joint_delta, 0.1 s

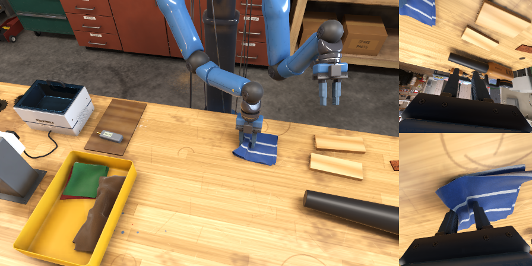R joints -47 30 77 -11 -95 51, 502 175 898, 27 2 -96, 10 99 5, 36. L joints 39 12 141 21 -111 -13, 461 423 1115, 70 12 -71, -17 98 0, 30. Torso joints 687. Camera 1181 131 1799, -61 -13 -78, -16 99 -4

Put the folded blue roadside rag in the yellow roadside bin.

R501502496505505502499 L500500499500500500500
